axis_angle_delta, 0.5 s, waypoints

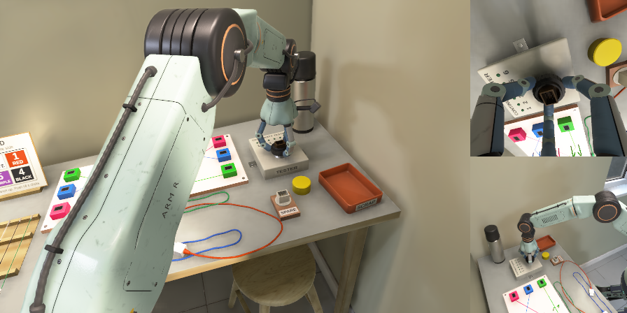R 605 48 66, -1 0 -100, -99 14 1, 45, tips 0 -30 146, 27 16 146, -26 15 146. Base. Camera -18 -203 554, 67 43 -60, 46 -88 -12

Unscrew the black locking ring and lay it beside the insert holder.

position: 0.0 -0.1 0.1; rotation: 0.00 0.00 -1.00 43.1; gripper: 6.6; thumb: 0.0 -1.0 0.0; index: 0.9 0.5 0.0; middle: -1.1 0.5 0.0
base: 0.0 0.0 0.0
